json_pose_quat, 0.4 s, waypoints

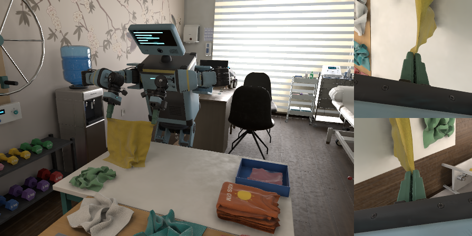R 548 -145 1031, 44 1 -90, 90 -2 44, 2. L 551 127 1030, 44 -1 -90, -90 0 -44, 2. Base. Camera 1678 662 1420, -90 -33 -28, -35 94 2
{"right": {"position": [0.548, -0.145, 1.031], "rotation": [0.154, 0.694, 0.684, 0.165], "gripper": 0.002}, "left": {"position": [0.551, 0.127, 1.030], "rotation": [0.156, -0.688, 0.690, -0.166], "gripper": 0.002}, "base": [0.000, 0.000, 0.000]}

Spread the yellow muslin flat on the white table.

{"right": {"position": [0.494, -0.147, 0.985], "rotation": [0.151, 0.695, 0.684, 0.161], "gripper": 0.005}, "left": {"position": [0.495, 0.130, 0.984], "rotation": [0.156, -0.688, 0.691, -0.160], "gripper": 0.001}}
